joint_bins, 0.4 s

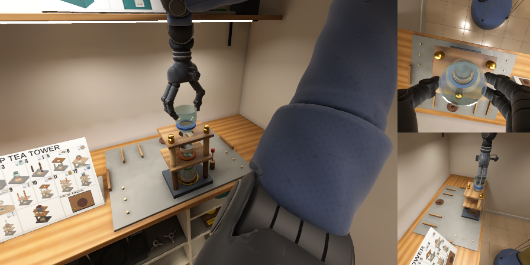R joints 17 133 -12 124 -71 38 57, 431 -609 1194, 0 0 -100, 46 89 0, 78, tips 0 -54 177, 15 47 178, -15 46 178. Torso joints 646. Base. Head -62 32. Camera 94 -87 1484, 40 -75 -53, -88 -47 0

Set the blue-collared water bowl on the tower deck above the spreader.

127 126 127 129 129 125 129 106 128 128 128 128 128 128 128 128 128 128 128 128 128 128 128
